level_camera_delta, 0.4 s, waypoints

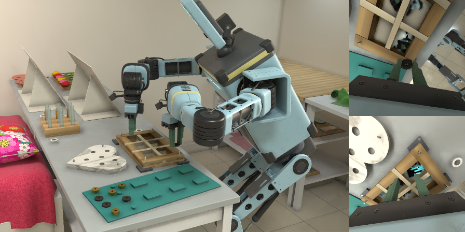R -152 647 1610, 0 100 0, 5 0 100, 40. L 25 651 1504, 0 100 0, 75 0 66, 28. Base. Camera 727, 1 34 94, 100 -3 0

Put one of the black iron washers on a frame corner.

R500500500500500500500 L502508504501500500472 B500500500
